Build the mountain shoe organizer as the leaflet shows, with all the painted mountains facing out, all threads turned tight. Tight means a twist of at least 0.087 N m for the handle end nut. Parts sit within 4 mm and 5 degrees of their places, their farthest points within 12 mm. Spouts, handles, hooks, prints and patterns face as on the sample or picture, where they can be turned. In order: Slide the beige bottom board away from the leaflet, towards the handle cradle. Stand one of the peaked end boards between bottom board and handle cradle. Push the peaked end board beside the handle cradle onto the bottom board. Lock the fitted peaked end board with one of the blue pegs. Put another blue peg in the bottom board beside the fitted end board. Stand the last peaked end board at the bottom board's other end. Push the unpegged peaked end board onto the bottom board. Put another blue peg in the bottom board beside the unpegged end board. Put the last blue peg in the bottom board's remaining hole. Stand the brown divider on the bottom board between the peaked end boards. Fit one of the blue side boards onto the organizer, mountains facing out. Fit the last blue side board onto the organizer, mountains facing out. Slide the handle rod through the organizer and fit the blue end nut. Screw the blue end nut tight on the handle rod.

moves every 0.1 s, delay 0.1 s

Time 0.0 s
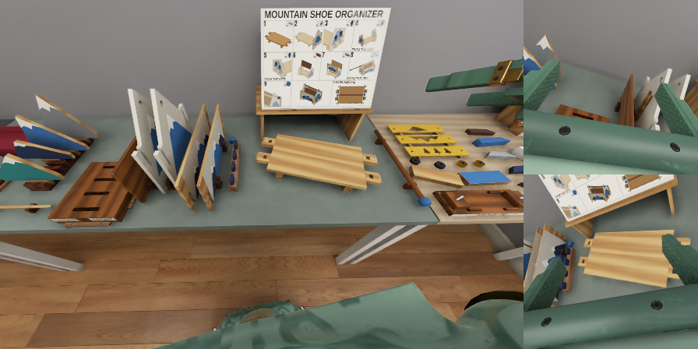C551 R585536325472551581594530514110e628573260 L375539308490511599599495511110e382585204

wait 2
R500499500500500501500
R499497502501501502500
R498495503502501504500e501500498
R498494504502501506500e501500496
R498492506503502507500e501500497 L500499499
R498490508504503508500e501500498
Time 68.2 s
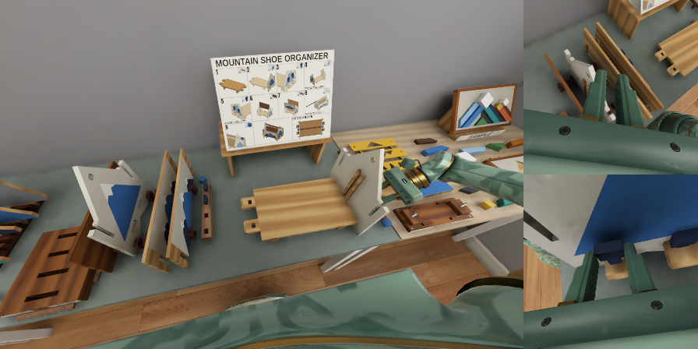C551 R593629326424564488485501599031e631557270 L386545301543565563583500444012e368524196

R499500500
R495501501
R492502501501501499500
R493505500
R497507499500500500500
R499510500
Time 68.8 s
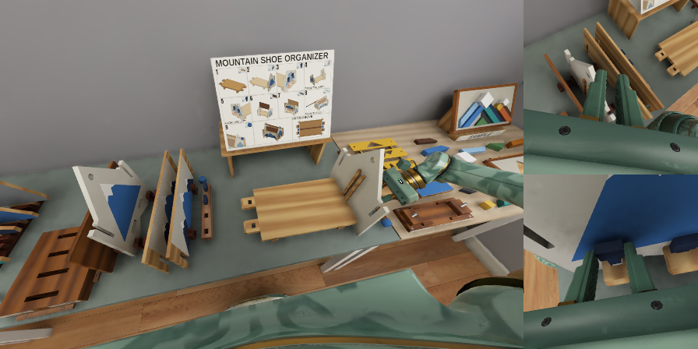C551 R591631326425565489486500599031e631557270 L386545301543565563583500444012e368524196

R500511500
R500514499
R500519499
R500522499
R500522499
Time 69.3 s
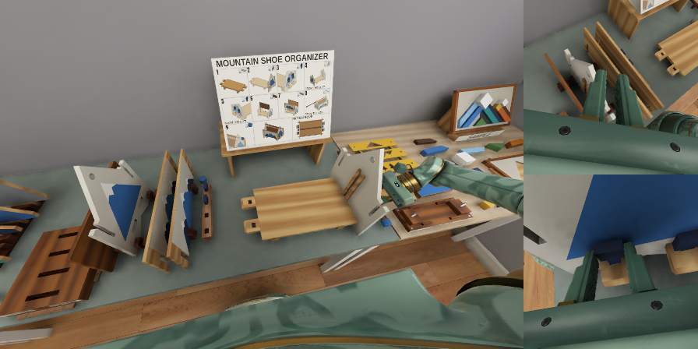C551 R591635327423563489486500599031e629561272 L386546301543565563583500444012e369524196

R500517499
hold
R500504500
R500501500
R500500500
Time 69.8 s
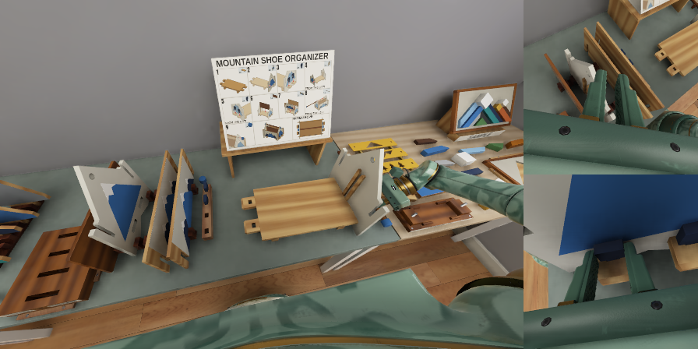C551 R591639326423563489486500599031e628564273 L386546301543565563583500444012e369524196

hold
hold
R500500500500500499513
hold
hold
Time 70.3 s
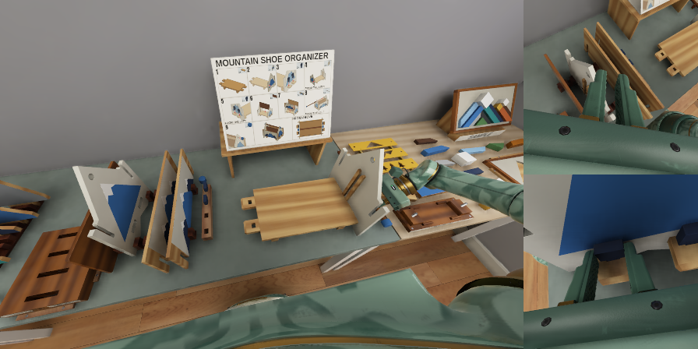C551 R591639326424565489486501599043e628563272 L386545301543565563583500444012e368524196

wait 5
R500500500
hold
hold
R505491500 L500502501498499500528
R511480502 L501505504496497501500
R514470503501503501500 L501510507492493502500
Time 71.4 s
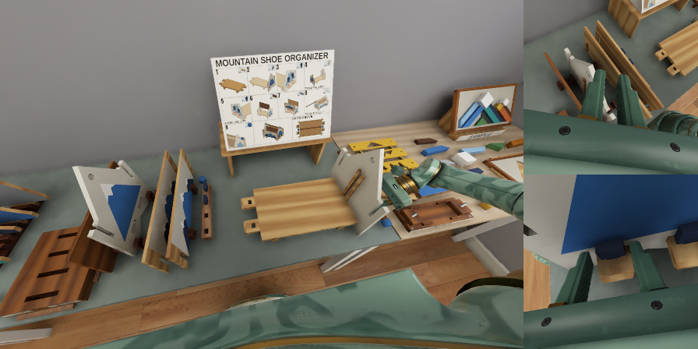C551 R592636326425565489486501599044e629562272 L386546302542566562584499445030e368524196

R514463504500507501500 L502514509489491502500
R512457505500510500500 L502516510488490502500
R510453506500513500500 L502517511487489503500
R509452506500515500500 L501518511487489503500
R509452507500516500500 L501517510487489503500
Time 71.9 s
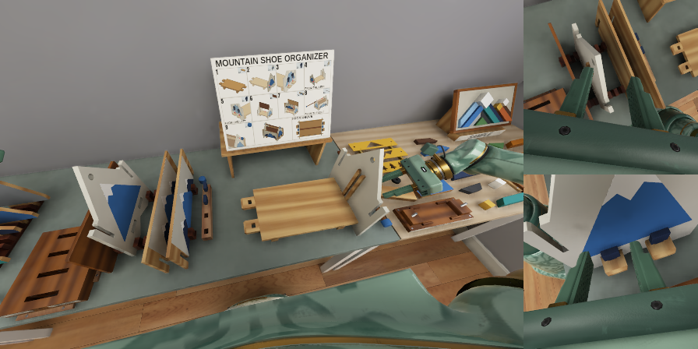C551 R599613329424565503504500600044e635546265 L387555307528581552592493462040e365529207

R506452507500516501500 L501517510486488503500
R503453507500516501500e502465479 L501516511486488503500
R496455507500515500500 L502516511487489503500
R489457507500515500500 L503516510487489503500
R481458508500515501500 L503516510486489503500
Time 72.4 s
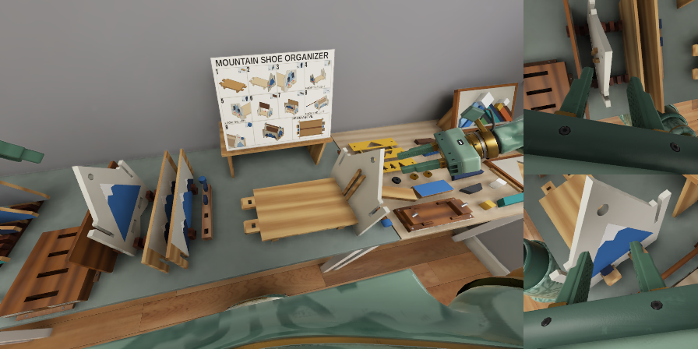C551 R599587333429565526534500594044e637524253 L388564313514593535599491486040e364545229

R476459508500515501500 L503516510486489503500
R473463508500515500500 L503516510487489503500
R474468507500514500500 L503515510487489503500
R484481503500509501500 L503514509487490503500e508492526
R495494501 L503512508489491503500e507489521
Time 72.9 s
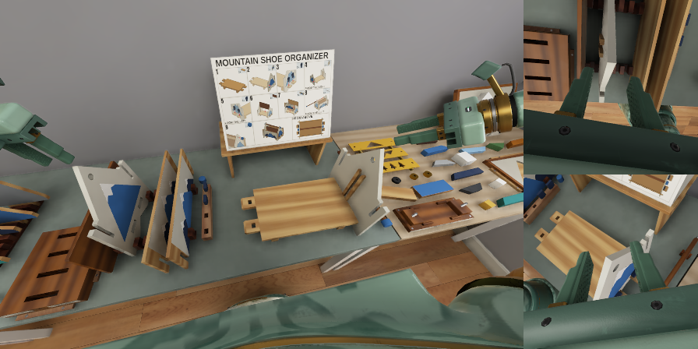C551 R586567337438565544558500582044e634510246 L390573319503599511599496509040e368546247

L503509506492493502500e506492516
L502505504495495501500e504495510
L500502501498498501500
hold
L500500499500500500500
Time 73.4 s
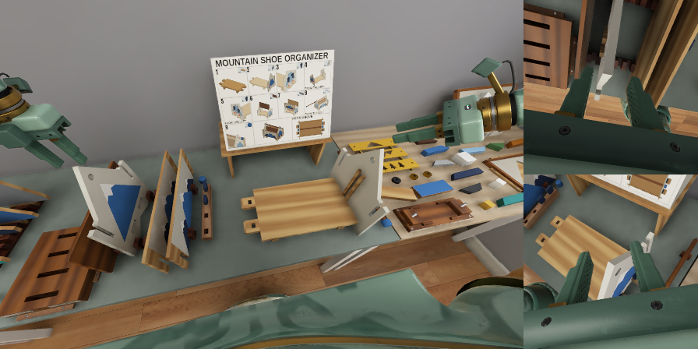C551 R586567337438564545559500581044e634509245 L390577321500600500598500519040e371542255

hold
hold
hold
L500500500
L499500500
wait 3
L500503500
L500507500
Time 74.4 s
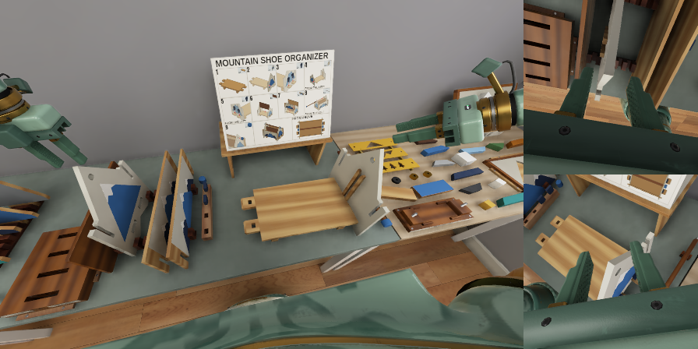C551 R586567337438564545559500581044e633509246 L390577321500600500598500519040e371542255

L500514500e499503497
L499519499
L499522499
L499524500
L499524500
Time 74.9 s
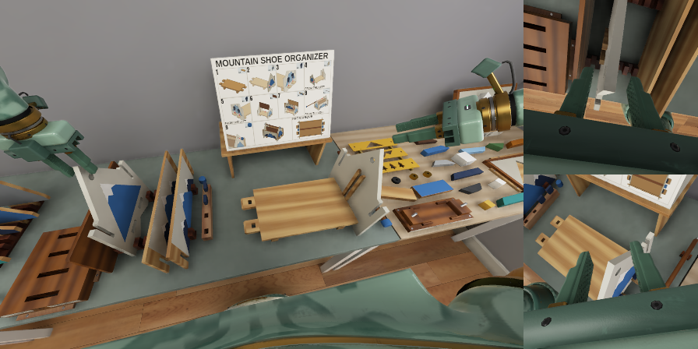C551 R586567337438564545559500581044e634509246 L390587321500600499598500519040e371545254

L499521500
L500515500
L500509500499500500500
L500504499
hold
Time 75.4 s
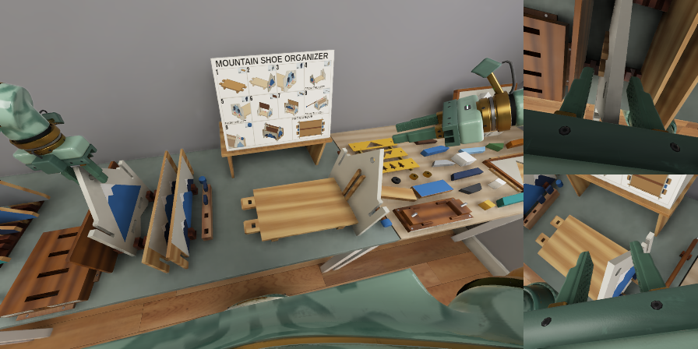C551 R586567337438564545559500581044e634509246 L389596321500600499598501519040e371550253

hold
hold
L500499500500500500460
hold
L500500500
hold
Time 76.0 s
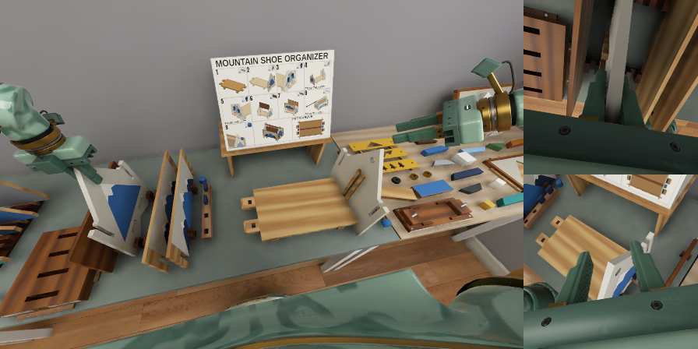C551 R586567337438564545559500581044e633509246 L389596321500600499598501519012e371550253

hold
hold
L500489500
L500477499
L501466498501501500500
L504458496501503500500
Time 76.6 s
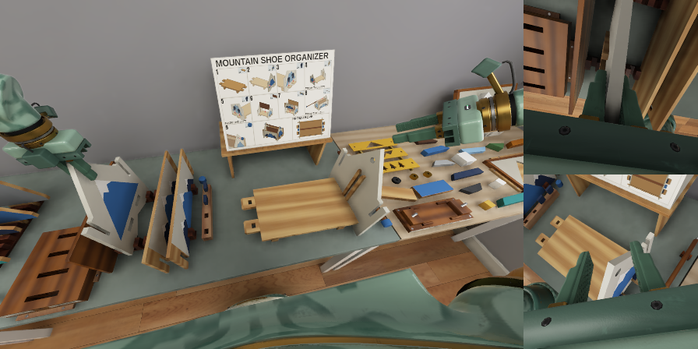C551 R586567337438564545559500581044e634509245 L389589321500600498598501519012e371548253

L508453492501509500500
L513451487501514500500
L516451484501517500500e498469495
L516451484501518500500e499465494
L516457485501518500500e501471496
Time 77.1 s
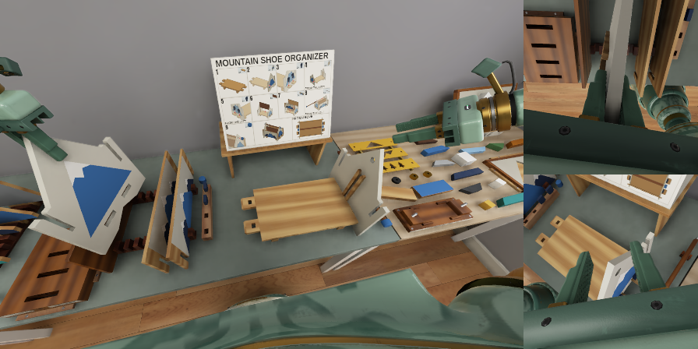C551 R586567337438564545559500581044e634509245 L395564315499600499600501496012e370534253

Re500498501 L517466488500518499500e502476497
L517478493500518499500e503481499
L517487496501518500500
L517494498501519500500
L517498499500519500500
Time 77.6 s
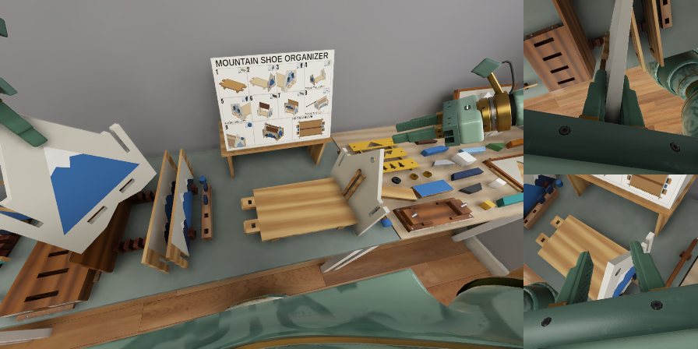C551 R586567337438564545559500581044e633509245 L405551310500600500592500462012e371522252

L517499500500518500500
L517499500500518500500
L518500499500518500500
L517500499500518500500
L517499500500518500500
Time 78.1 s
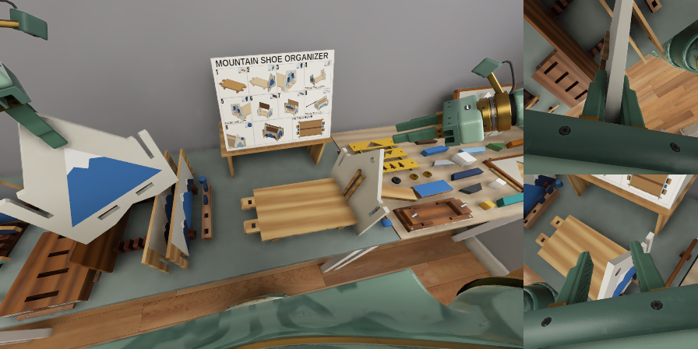C551 R586567337438564545559500581044e633509246 L414551310500600500573500431012e373520256

L517499500500518500500
L517499500500518500500
L517499499500518500500
L517499499500518500500
L517499500500518500500
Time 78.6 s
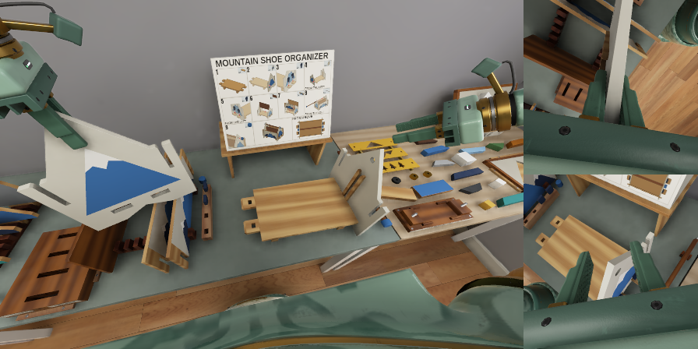C551 R586567337438564545559500581044e633509246 L424552311500600500544499410012e376519260

L517500500500518500500
L517500499500518500500
L517499499500518500500
L517499499500518500500
L517499500500518500500
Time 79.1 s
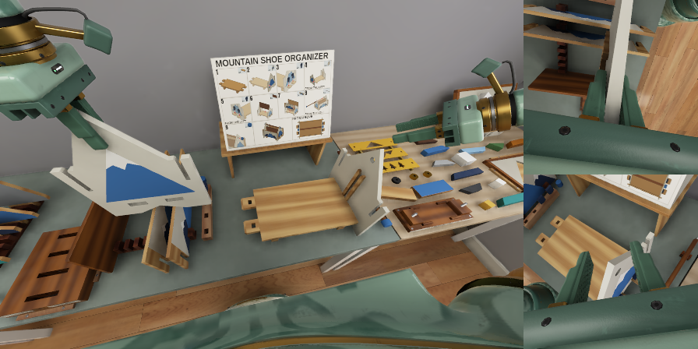C551 R586567337438564545559500581044e633509246 L433552311500600499510499401012e380517265

L517499500500518500500
L517499500500518500500
L517499500501518500500
L517499499500518500500
L517499499500518500500
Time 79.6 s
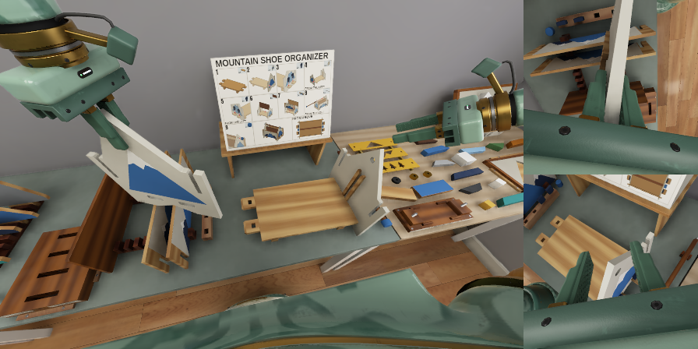C551 R586567337438564545559500581044e633509246 L443552311500600500475500403012e385515271

L517499500500518500500
L517499500500518500500
L517499499500518500500e510502511
L517500499500518500500e511501511
L517502500500518500500
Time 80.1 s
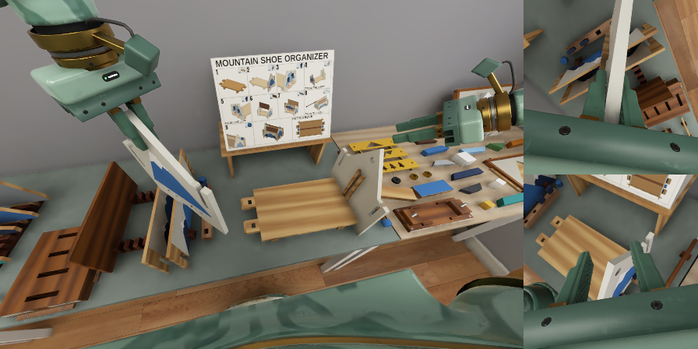C551 R586567337438564545559500581044e633509246 L452553311500600499442499418012e390514276

L518506501500518500500
L519515502500518500500
L520524504500517500500
L521534507500517500500
L523541508500517499500
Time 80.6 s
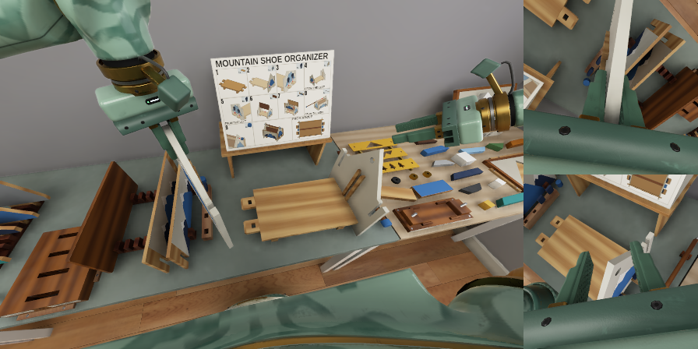C551 R586568337438564545559500581044e633509246 L463562312500600499418500443012e397517283

L523545508500517500500
L523545508500517500500
L523544508500517500500
L521541508500516500500
L515530506500512500500e515520509
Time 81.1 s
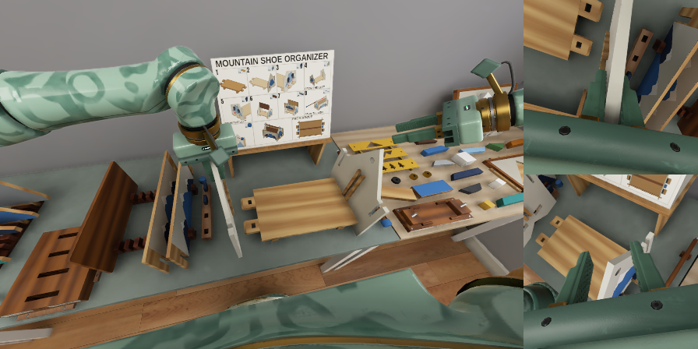C551 R586568337438564545559500581044e633509246 L476588317500600500404500473012e407530291

L509518503500507500500e509514505
L504507501
hold
L500498499500500500500
hold
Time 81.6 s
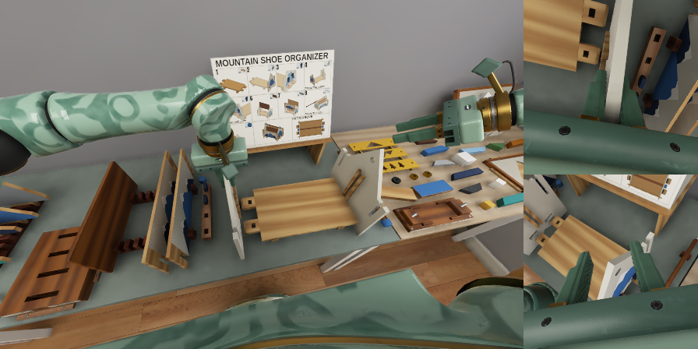C551 R586567337438564545559500581044e633509246 L480595318500600499402500482012e412535294

hold
hold
L502501501
L504504503
L506504503501500501500
L507503502
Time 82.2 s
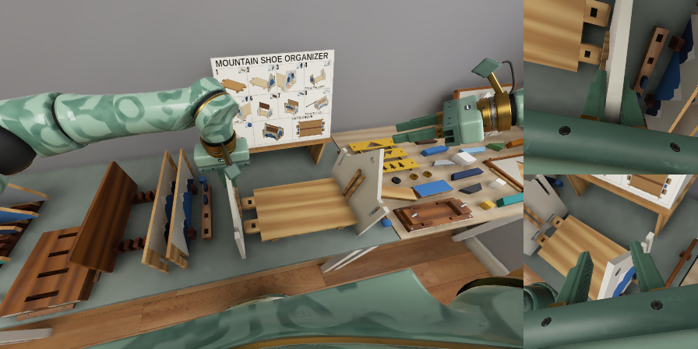C551 R586567337438564545559500581044e633509246 L481596319500600500402500482012e413536294

L507502501
L506500500
L504499500
L503499500
hold
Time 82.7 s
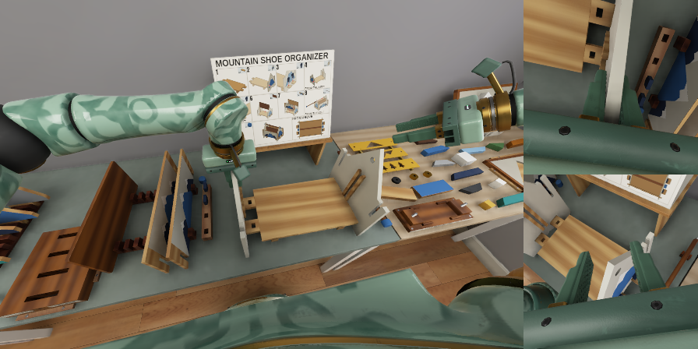C551 R586567337438564545559500581044e633509245 L484597320499600500402499482012e417537295

hold
hold
L500499499500500499510
L500499499500500500505
hold
L500500500
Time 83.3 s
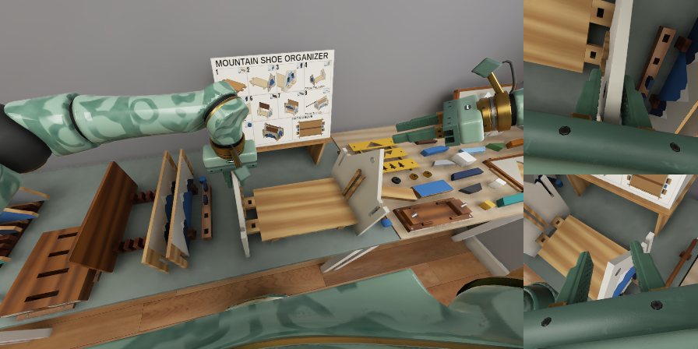C551 R586567337438564545559500581044e633509246 L484597320499600500402499482017e417536296

hold
hold
hold
R511508502500496499468 L500491499500500499540
R523518504500492500500 L500481499500500500540
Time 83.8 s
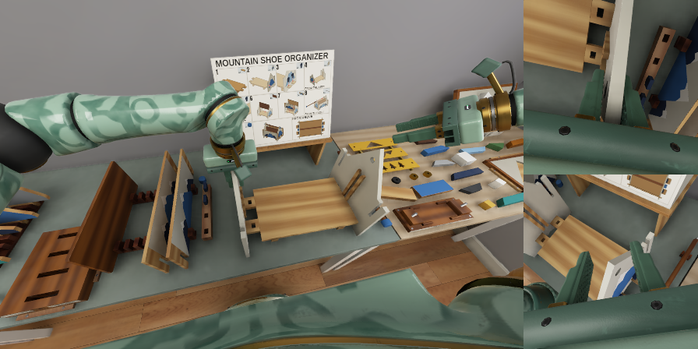C551 R587568337438564544558500582044e633509246 L484597320499600500402499482017e417536296

R528528504500489500500 L500470500500500500540
R528536503500487500500 L500462500500500500526
R520542501500486500500 L496462496499498499500
R511547500500485500500 L491467493498494497500
R501549499500485500500 L485474490496490496500
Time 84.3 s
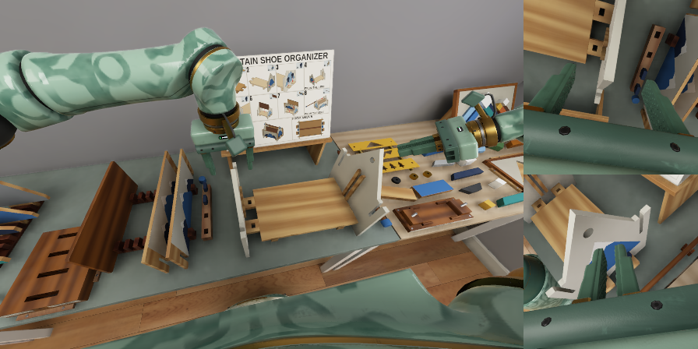C551 R600587339429564528537500593012e636524254 L483579319501600500402501480077e416526294

R494550498500486499500 L481479488495487494500
R491550497500486499500 L478484487495486493500e471509487
R490549497500485499500 L477489487495485494500e470510485
R489549498500485500500 L476497491495485494500e471513484
R489549498500486500500 L476505494495485493500e471517482
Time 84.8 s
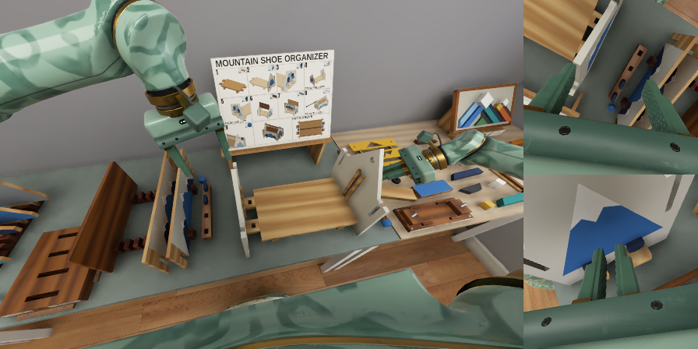C551 R596615338424564507509500600012e634549267 L472570313513599493411509455077e402527288

R490548498500486499500 L475513497495484493500e473521481
R491543498500487499500 L476519500495484493500
R493532499500491499500 L481525501495485493500
R496520500500494499500 L488529504496485493500
R499509499 L496531505496485494500
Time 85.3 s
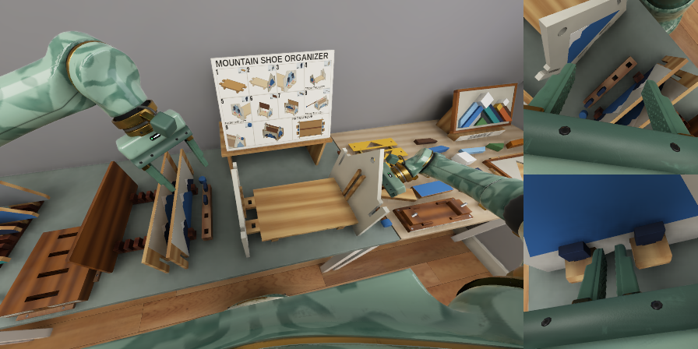C551 R592637337424564490487501599012e622568279 L460580312529595490431514430077e387539277

L503532507495485494500
L508534508495485493500
L511536508496485493500
L512536509496484493500
L512535509496484493500
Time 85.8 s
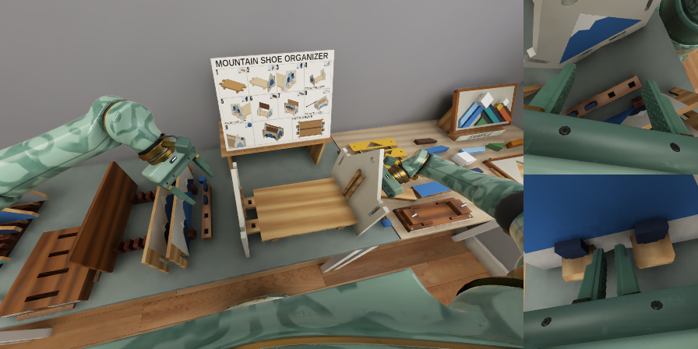C551 R592639337424565489486501599012e620570281 L463600317544590492456514411077e385554273

L512535509496484493500
L512535509496485493500
L512535509496485493500
L512535510496484493500
L511535510496484493500
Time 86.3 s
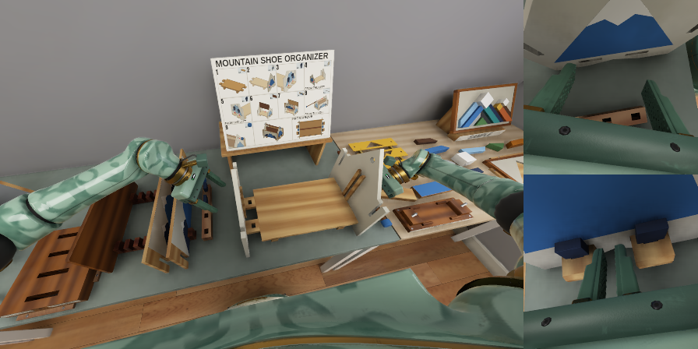C551 R592639337425565489486501599012e620569281 L470620321556583500486509401077e389570269

L511535510496485493500
L511534510496485493500
L510531509497486494500
L507522507498490495500
L504513504499494497500
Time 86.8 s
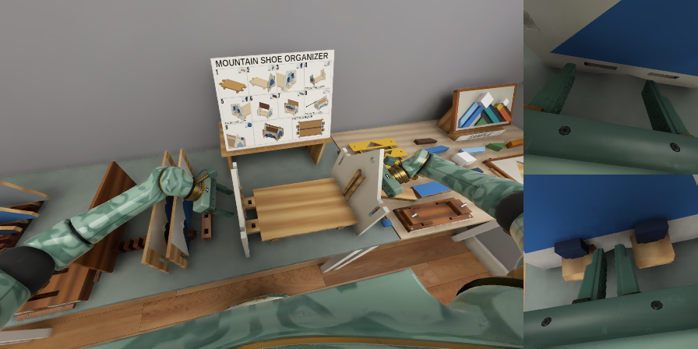C551 R592639337425565489486501599012e620569281 L475639326565576510514501401077e396584265

L503506502500497499500
hold
hold
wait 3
L500498500
hold
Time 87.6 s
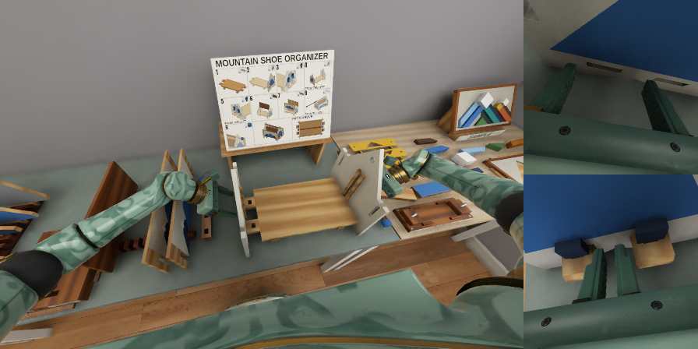C551 R592639337424565489486501599012e620569281 L476641327565575512518500402077e398587264

hold
hold
R498504500 L501504500
R496509500 L502509499
R494513499501500500500 L504513499499500500500
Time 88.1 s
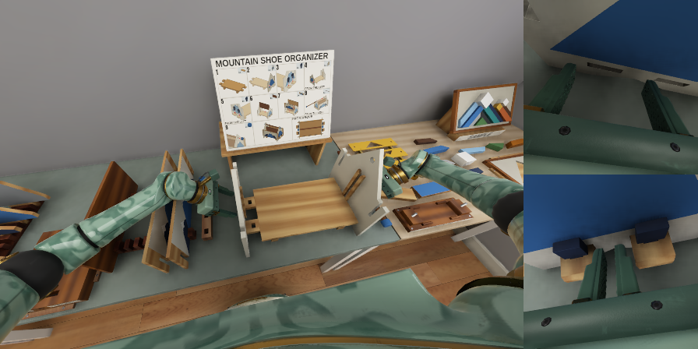C551 R591640337424565489486501599012e620570281 L477642327565575512517500402077e398587264

R493516499 L505516499
R494513500 L506513499
R495508500 L507508499
R497503499 L508504500
R497501499 L509501501500500501500
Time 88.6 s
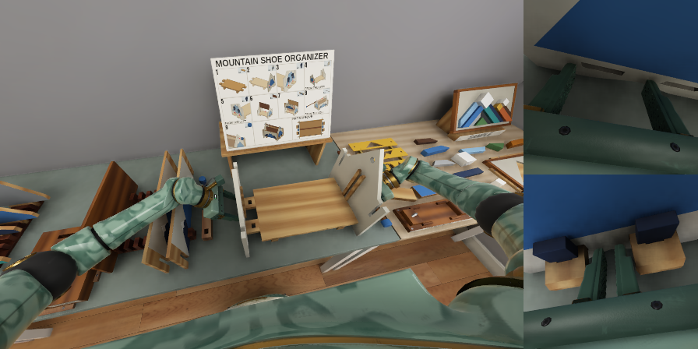C551 R588647337424565489486500599012e617574282 L480648327565575511517499402077e402590264

R498500500 L511499501
R497500499500500501500 L512499502
L511499502
R495499499 L513499501
L513500501
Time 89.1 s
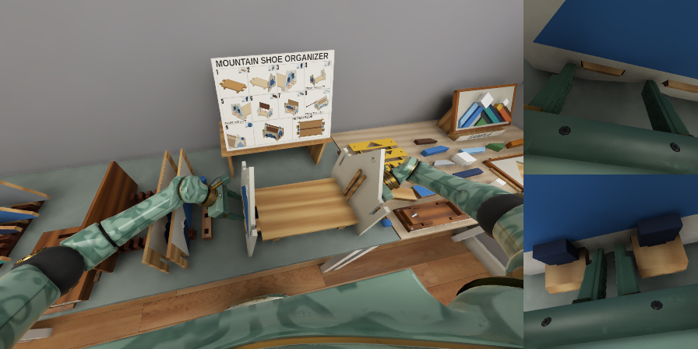C551 R588647337425565490486500599012e617574282 L483649328564576510516499401077e405590266

R493500499 L512499501
hold
hold
R495500499
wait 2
L507500500
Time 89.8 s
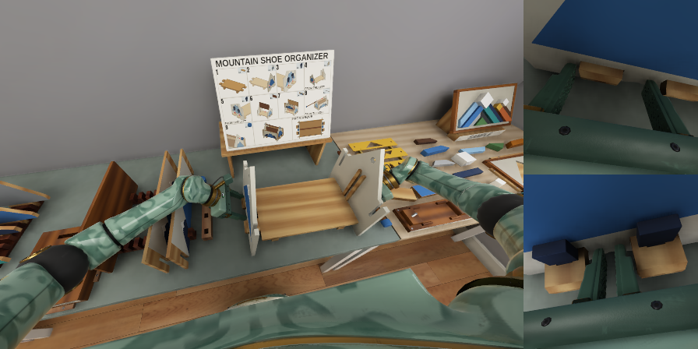C551 R588647337425565490486500599012e617574282 L485649328564576510517499401077e406590267

L508500501
R494500499 L511500501
L513499501
L515499501
R494500499 L517499502
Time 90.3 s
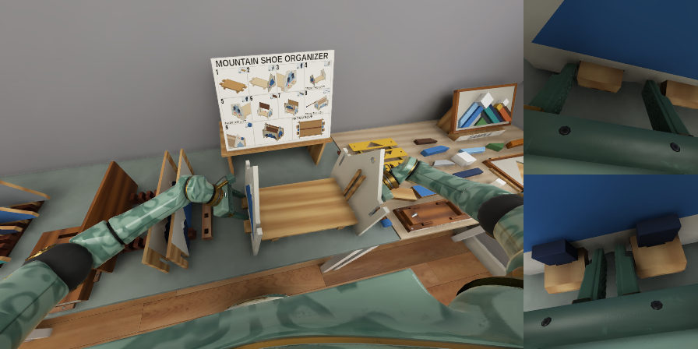C551 R588647337425565490486500599012e617574282 L487649328564576510516500401077e408590268

R493500499 L517499502
L516499502
R493500498 L514499501
L511499501
hold
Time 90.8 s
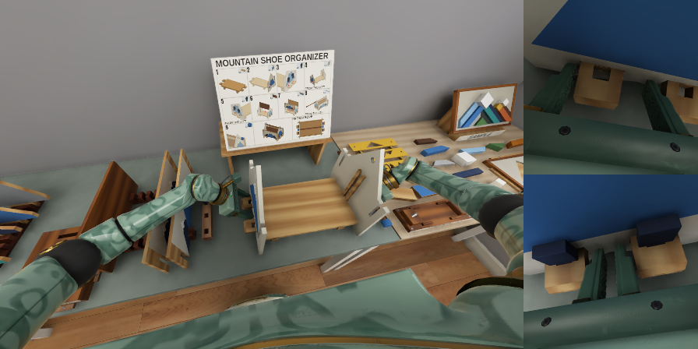C551 R588647337425565490486500599012e618574282 L491649329564576510516499401077e411590270

L510498500
Le506506497
hold
hold
R500498500 L503498500
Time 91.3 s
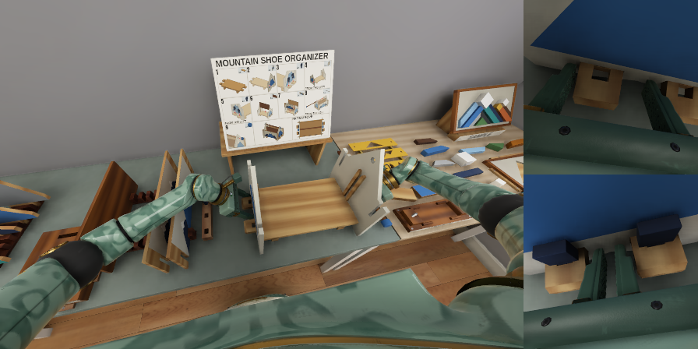C551 R588647337425565490486500599012e618574282 L491649329563577510516500401077e411591269

R507494501 L497496499
R513481501500501501500 L491488498
R515465501500502500500 L487477498
R513455499500506500500 L483474499499500502500
R512452498500510500500 L480478500499501506500
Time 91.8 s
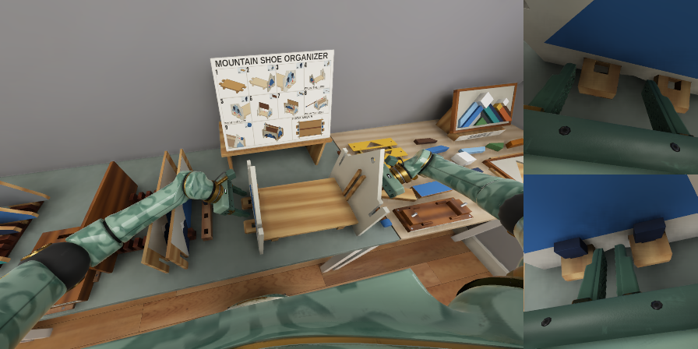C551 R593636338424564492489500599012e621569280 L487642328564576511517499401077e406589268

R512451497499512500500 L476487502498500511500
R511451496499513501500 L471496505497499514500
R508450497500514501500 L468500506497500516500
R505449499500514500500 L467500506496500517500
R502449501500515500500 L467499506496500517500
